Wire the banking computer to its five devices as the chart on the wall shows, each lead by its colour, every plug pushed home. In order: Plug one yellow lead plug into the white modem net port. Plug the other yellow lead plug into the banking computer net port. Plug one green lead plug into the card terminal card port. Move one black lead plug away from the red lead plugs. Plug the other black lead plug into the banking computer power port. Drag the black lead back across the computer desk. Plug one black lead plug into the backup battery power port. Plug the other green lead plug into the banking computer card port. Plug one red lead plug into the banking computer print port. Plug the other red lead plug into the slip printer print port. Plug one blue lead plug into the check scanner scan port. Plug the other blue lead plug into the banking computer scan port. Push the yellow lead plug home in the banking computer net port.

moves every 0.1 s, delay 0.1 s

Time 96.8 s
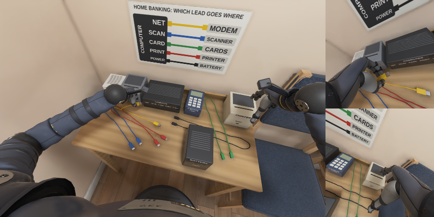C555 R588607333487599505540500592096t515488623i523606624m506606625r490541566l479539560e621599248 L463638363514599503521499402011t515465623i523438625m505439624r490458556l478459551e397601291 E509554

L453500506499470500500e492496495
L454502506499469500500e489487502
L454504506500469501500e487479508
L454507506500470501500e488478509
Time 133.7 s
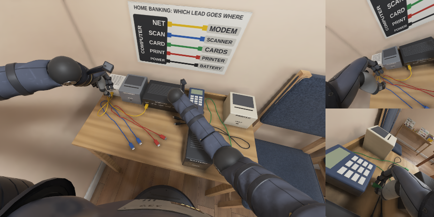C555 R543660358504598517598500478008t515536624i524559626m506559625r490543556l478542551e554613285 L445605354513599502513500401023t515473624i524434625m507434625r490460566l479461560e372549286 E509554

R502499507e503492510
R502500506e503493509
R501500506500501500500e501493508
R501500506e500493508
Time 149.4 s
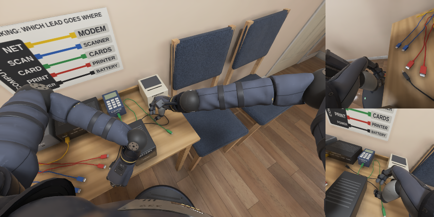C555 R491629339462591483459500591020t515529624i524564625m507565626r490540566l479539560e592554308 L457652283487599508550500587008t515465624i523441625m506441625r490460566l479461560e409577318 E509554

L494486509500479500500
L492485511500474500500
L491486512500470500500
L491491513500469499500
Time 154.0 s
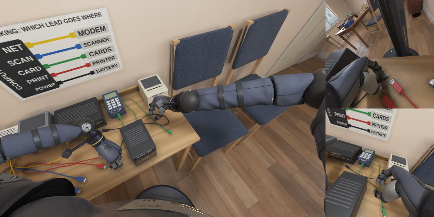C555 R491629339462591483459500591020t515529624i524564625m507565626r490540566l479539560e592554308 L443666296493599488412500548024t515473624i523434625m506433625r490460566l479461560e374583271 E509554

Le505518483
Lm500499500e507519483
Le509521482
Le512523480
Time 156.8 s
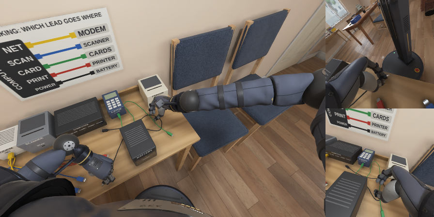C555 R491629339462591483459500591020t515529624i524564625m507565626r490540566l479539560e592554308 L441659279495599487406500533006t515464624i524443625m509442625r490459558l479460553e385599227 E509554

L499499466500494500500t505467484r499499499l500499499e511485458
L499499465499494500500
L499500465499494500500
L499500466500494500500
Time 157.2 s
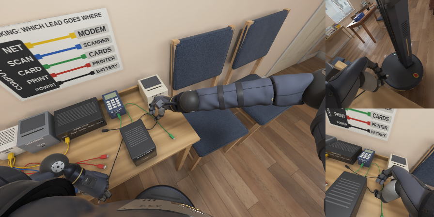C555 R491630339462591483459500591020t515529624i524564625m507565626r490540566l479539560e592554308 L441659265497599487403500524006t514464624i523443625m509442625r490458556l478459551e388592210 E509554

L499500467500494500500
L500500470500495500500e528485461
L499500473500495500500e557502453
L499499474500495500500e579511454
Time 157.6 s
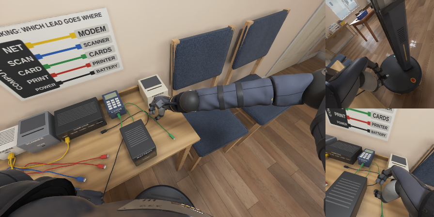C555 R491630339462591483459500591020t515529624i524564625m507565626r490540566l479539560e592555308 L441659249498599487401500514006t515464624i523443625m509442625r490458556l478458551e396582193 E509554

L500499473500496501500e584510465
L501499477499496501500e569506479
L501500485t507467484m496518491r500499500e543503490
L500501492499499500500e522502497
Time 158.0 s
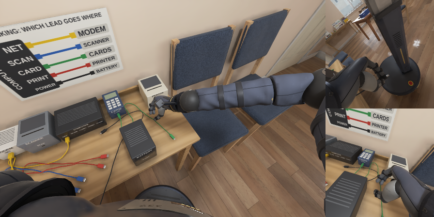C555 R491629339462591483459500591020t515529624i524564625m507565626r490540566l479539560e592554309 L440658237499599487400500507006t515464624i523443625m509442625r490458556l478458551e429585178 E509554

hold
Lt504467483i498518492m504511494
Lt501467484i497520492m504510495
hold
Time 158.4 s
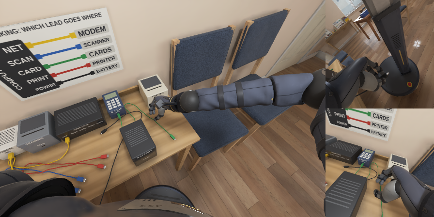C555 R491630339462591483459500591020t515529624i524564625m507565626r490540566l479539560e592555308 L440659235499599486400500506003t520462624i524440626m502448623r490457556l478458551e435586177 E509554

Lt499472487i495519493
Lt498477490i497517494m498511494
hold
Lm499512494
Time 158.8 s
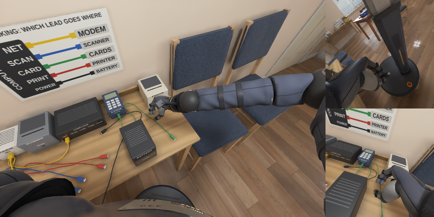C555 R491630339462591483459500591020t515529624i524564625m507565626r490540566l479539560e592554308 L440659235499599486400500506004t520461623i526439627m507445625r490457556l478458551e435586177 E509554

Lt499477490
hold
hold
hold
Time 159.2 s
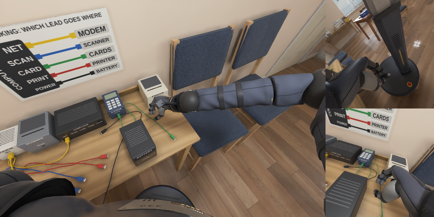C555 R491630339462591483459500591020t515529624i524564625m507565626r490540566l479539560e592554308 L440659235499599486400500506004t519462624i526441626m507444626r490457556l478458551e435586177 E509554

hold
L500499500
L501499504500503500500
L502499509500506500500
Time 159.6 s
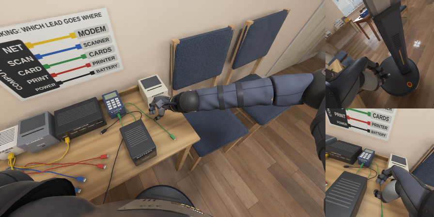C555 R491630339462591483459500591020t515529624i524564625m507565626r490540566l479539560e592555308 L440659235499599486400500506004t519462624i526441626m507444626r490457556l478458551e435586177 E509554

L503498517500511500500e469513514
L506497524500516500500e448515525
L507496529500520500500t500474489i495517494m498513493e444522537
L508496533500522499500t500471487i494519493m498515492e454531546
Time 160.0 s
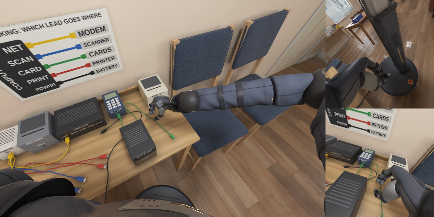C555 R491630339462591483459500591020t515529624i524564625m507565626r490540566l479539560e592555308 L442658244496599486403500526004t519462624i526441626m507444626r490457556l478458551e421591183 E509554

L508496534500522499500t501468484i494520492m498516491e457531556
L508495533500522500500t501466483i495522491m499517491e456524564
L508495531500522500500m498517490e459517569
L508496529500523499500e467512570
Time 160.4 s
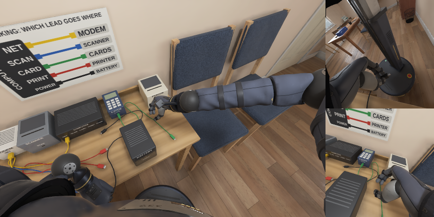C555 R491629339462591483459500591020t515529624i524564625m507565626r490540566l479539560e592554308 L446656259492599489418500557000t518457623i526445626m504448624r490457556l478458551e401604208 E509554

L509497523500523499500t503482490i494513494m501506497e477508566
L510497518500523500500t503490494i495507496e485505561
L508498511500519500500i496508496e492503545
L504499504500509499500t504491494i497509495e497501520
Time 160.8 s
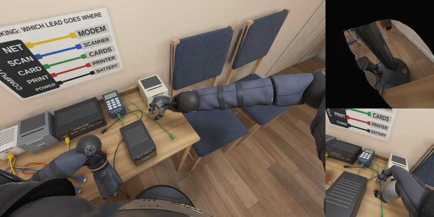C555 R491630339462591483459500591020t515529624i524564625m507565626r490540566l479539560e592555308 L449654268488599492443499582000t514440615i522453622m504459618r490457556l478458551e390608237 E509554

L501500499500502499500i498510495
L500500499
Lt504495497i499507497m501500500r500499498l500499499
Lt502503502i499501499m501497502l500499498
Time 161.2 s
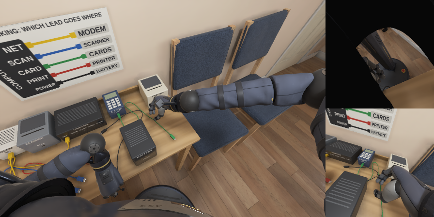C555 R491629339462591483459500591020t515529624i524564625m507565626r490540566l479539560e592554309 L450654269488599493447500585000t515439615i523455621m504459619r490457556l478458551e389608243 E509554

Lt500510506i500497501m501494504r500499498
Lt497518509i500495501m500490505r500499498l500499499
Lt497518509i501495501m500490505r500500501l500501502
Lr500501503l501502503
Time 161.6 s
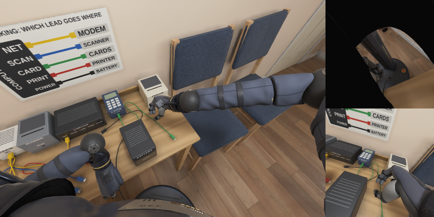C555 R491629339462591483459500591020t515529624i524564625m507565626r490540566l479539560e592554308 L450654269488599493447500585000t516440617i524451623m505457620r490456554l478457549e389608242 E509554

Lt497517507i502497502m500491504r500502505l501502504
Lt496518506l501501503
Lr500501503l501501503
Li501498501
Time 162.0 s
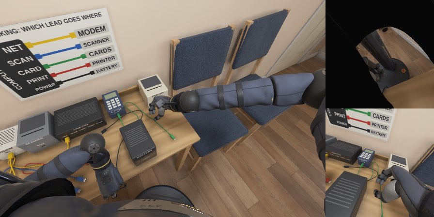C555 R491629339462591483459500591020t515529624i524564625m507565626r490540566l479539560e592554308 L450654269488599493447500585000t516441617i525450624m505456620r490458559l478459553e389608242 E509554

Lm499491504
Lt495517506i502497502
Lt495516505
hold
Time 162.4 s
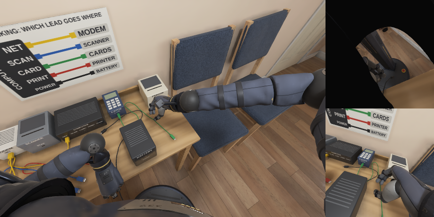C555 R491629339462591483459500591020t515529624i524564625m507565626r490540566l479539560e592554308 L450654269488599493447500585000t516443618i526451624m505455620r490458560l479460555e389608242 E509554

hold
hold
Lt495513505
Li502497501
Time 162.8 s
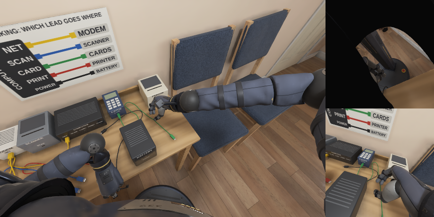C555 R491629339462591483459500591020t515529624i524564625m507565626r490540566l479539560e592554308 L450654269488599493447500585000t516445618i526450625m504454620r490458560l479460555e389608242 E509554

Lt494513504
hold
hold
hold
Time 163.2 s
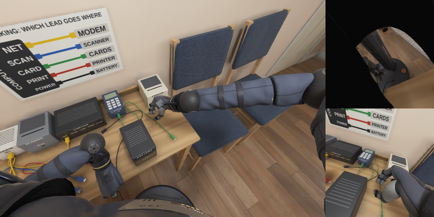C555 R491629339462591483459500591020t515529624i524564625m507565626r490540566l479539560e592554308 L450654269488599493447500585000t516447618i528448626m505454620r490458560l479460555e389608242 E509554

hold
Lt494517505i500499501m500488505r500501503l500500503
Lt494514505i500501501m499492505r500501506l500501505
Lt495512504i499502500m499493504
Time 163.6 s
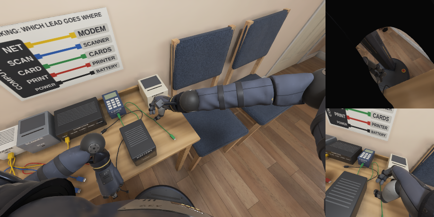C555 R491629339462591483459500591020t515529624i524564625m507565626r490540566l479539560e592554308 L450654269488599493447500585000t515453620i529446626m504450622r490459562l479460556e389608242 E509554

Li498502500
Li498501500m501501500
Lt501500501
Lt502499501i498501500
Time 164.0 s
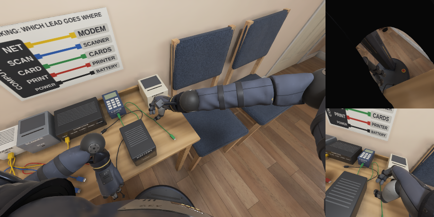C555 R491629339462591483459500591020t515529624i524564625m507565626r490540566l479539560e592554308 L450654269488599493447500585000t511462623i527448626m504446625r490459566l479461559e389608242 E509554

Lm501502500
Lt502497500
Lm501502500
Lt501497500
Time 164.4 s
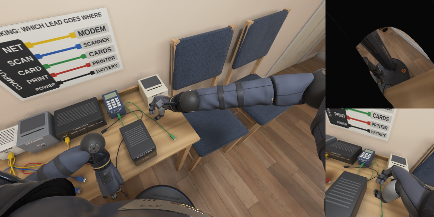C555 R491629339462591483459500591020t515529624i524564625m507565626r490540566l479539560e592554308 L450654269488599493447500585000t513460624i525449626m505448625r490459566l479461559e389608242 E509554

Lt502490496i498506497m500504497r500500499l500500499
Lt503477489i496512494m499511493r500500497l501500497
Lt504473486i495514493m499513492
Lt503483493i497508497m500509496r500500497l501499497
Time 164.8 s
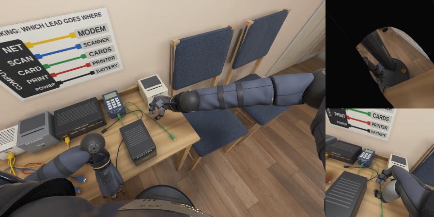C555 R491629339462591483459500591020t515529624i524564625m507565626r490540566l479539560e592554308 L450654269488599493447500585000t514456622i524452624m505449624r490459565l479461558e389608242 E509554

Lt502494497i499503499m500504498r500500497l501499497
Lt501503500i500499500m499500500r500500497
Lt501504500i500498500r500500497l500500498
Lm500499500r500499498l500499498
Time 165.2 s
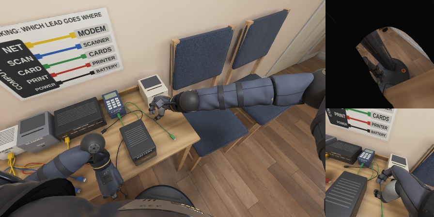C555 R491629339462591483459500591020t515529624i524564625m507565626r490540566l479539560e592554308 L450654269488599493447500585000t514455622i524452625m505449624r490459561l479460555e389608242 E509554

Ll499499499
Lr499499500l500500501
Lm501501500r499500501
Li500501500
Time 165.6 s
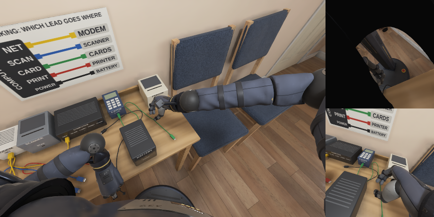C555 R491629339462591483459500591020t515529624i524564625m507565626r490540566l479539560e592554308 L450654269488599493447500585000t514457622i524450625m505448624r490458559l479460554e389608242 E509554

Lt501500501r500500501
hold
Li499501500
hold
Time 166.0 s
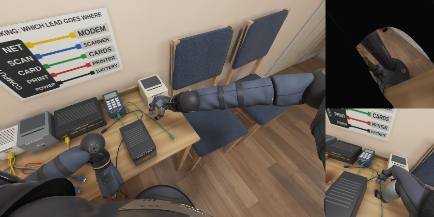C555 R491629339462591483459500591020t515529624i524564625m507565626r490540566l479539560e592554308 L450654269488599493447500585000t514458623i525450625m506448625r490459560l479460554e389608242 E509554

hold
Lm500501500
hold
Lt501499500
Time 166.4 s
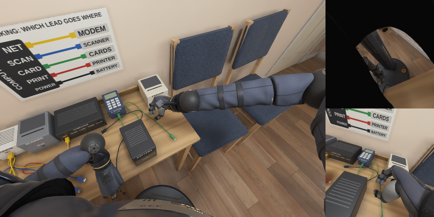C555 R491629339462591483459500591020t515529624i524564625m507565626r490540566l479539560e592554308 L450654269488599493447500585000t514458623i524450625m506448625r490459560l479460554e389608242 E509554

hold
hold
hold
hold
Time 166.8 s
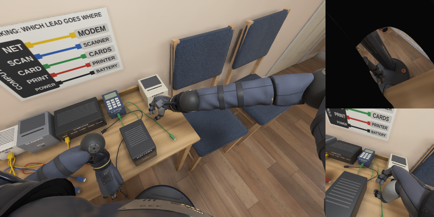C555 R491629339462591483459500591020t515529624i524564625m507565626r490540566l479539560e592554308 L450654269488599493447500585000t514457623i524450625m506448625r490459560l479460554e389608242 E509554

hold
hold
hold
hold
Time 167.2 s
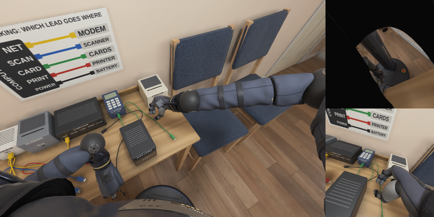C555 R491629339462591483459500591020t515529624i524564625m507565626r490540566l479539560e592554308 L450654269488599493447500585000t514457623i524450625m506448625r490459560l479460554e389608242 E509554

hold
hold
hold
hold
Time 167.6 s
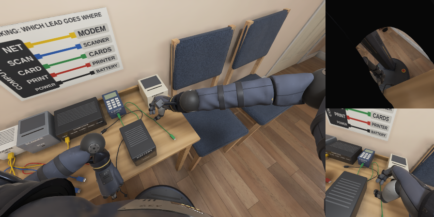C555 R491629339462591483459500591020t515529624i524564625m507565626r490540566l479539560e592554308 L450654269488599493447500585000t514457623i524450625m506448625r490459560l479460554e389608242 E509554

hold
hold
hold
hold
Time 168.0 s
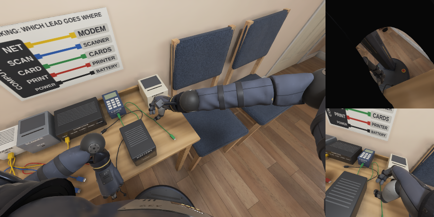C555 R491629339462591483459500591020t515529624i524564625m507565626r490540566l479539560e592554308 L450654269488599493447500585000t514457623i524450625m506448625r490459560l479460554e389608242 E509554

hold
hold
hold
hold
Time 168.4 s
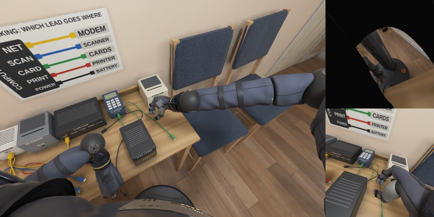C555 R491629339462591483459500591020t515529624i524564625m507565626r490540566l479539560e592554308 L450654269488599493447500585000t514457623i524450625m506448625r490459560l479460554e389608242 E509554

hold
L498498504500504500500e498499509
L496496511500508499500t501500501i499500500m501500500r500500501l500500501e495497520
L492494520500514499500t501503501i500495500m501498500r500501503l500500503e492493534
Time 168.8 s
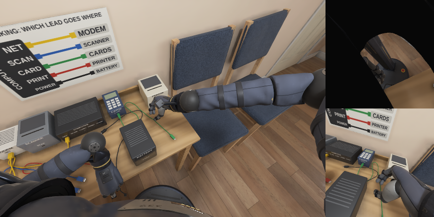C555 R491629339462591483459500591020t515529624i524564625m507565626r490540566l479539560e592554309 L449653270488599493450500587000t514457623i524450625m506448625r490459560l479460554e389608244 E509554

L489492528500519498500t501505501i501492501m500496500r500502504l500500503e491488546
L487491535501524498500m500496500l500500503e492484552
L485492539501527498500i500498500r500500502e496481552
L485495540500528497500r500500502e499480548
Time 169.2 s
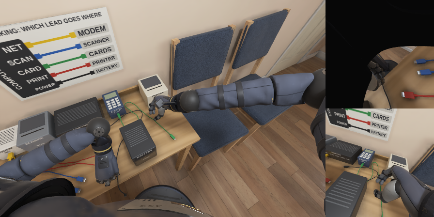C555 R491629339462591483459500591020t515529624i524564625m507565626r490540566l479539560e592554308 L444650283490599498480500598003t515462624i525443626m506444625r490461564l478460558e385603262 E509554

L485497540500528497500i499501499r500499502e501479544
L484499541500528498500l501501501e502479540
L484500541500528498500e504478536
L485500540499529498500e504478532
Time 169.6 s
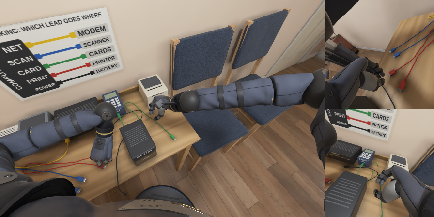C555 R491629339462591483459500591020t515529624i524564625m507565626r490540566l479539560e592554308 L437649302493600501523500597003t515462624i524444625m506444625r490460566l479461559e385594282 E509554

L485500540499529498500e505477530
L485501541499528497500e505476527
L485503540499528498500e505476524
L486504536499526498500e506479521
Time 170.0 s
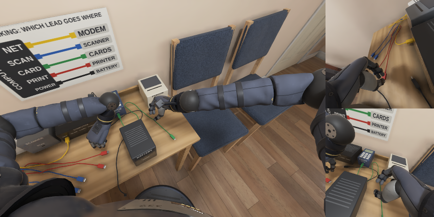C555 R491629339462591483459500591020t515529624i524564625m507565626r490540566l479539560e592554308 L430650320498600501562500578003t515462624i524444625m506444625r490460567l479461559e387584295 E509554

L489504532499522499500e505482517
L492503522499515499500e504487512
L495502513500509499500e502492506
L498501506500505500500e501496503
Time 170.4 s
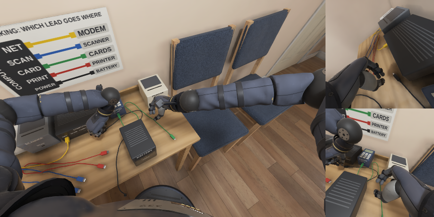C555 R491629339462591483459500591020t515529624i524564625m507565626r490540566l479539560e592554308 L426651332500600499582500557003t515462624i524444625m506444625r490460567l479461559e389575303 E509554

L500500501
hold
hold
L499503502
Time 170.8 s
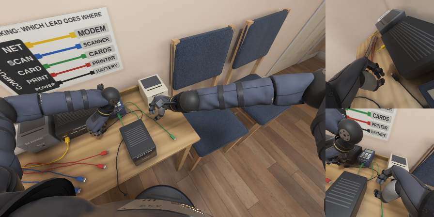C555 R491629339462591483459500591020t515529624i524564625m507565626r490540566l479539560e592554308 L425651333500600499584500555003t515462624i524444625m506444625r490460567l479461559e389574304 E509554

L498507504
L496515508
L493521512
L493520510
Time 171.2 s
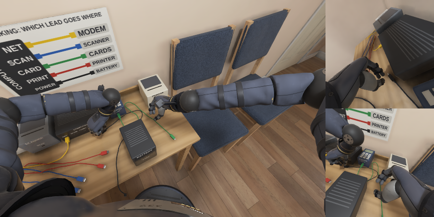C555 R491629339462591483459500591020t515529624i524564625m507565626r490540566l479539560e592554308 L424656335500600499584500555003t515462624i524444625m506444625r490460567l479461559e391576304 E509554

L496516507
L498512503
L500509500
L501505499
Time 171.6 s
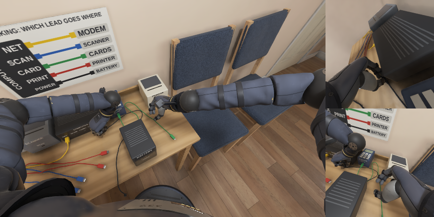C555 R491629339462591483459500591020t515529624i524564625m507565626r490540566l479539560e592554308 L422663338500600499584501555003t515462624i524444625m506444625r490460567l479461559e393579305 E509554

L501505497
L503505493t499501501
L506505489
L508505485t497502501
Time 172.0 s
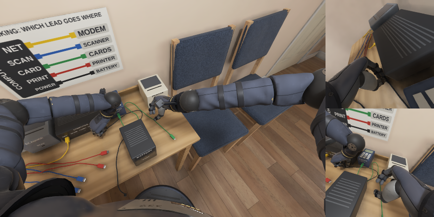C555 R491629339462591483459500591020t515529624i524564625m507565626r490540566l479539560e592554308 L423663337500600500584500555002t518461624i524444625m506444625r490460567l479461559e393579305 E509554

L508505483t496503501i500499501
L507504487t499501500i501496502
L504502492
Lt501499500i500499500
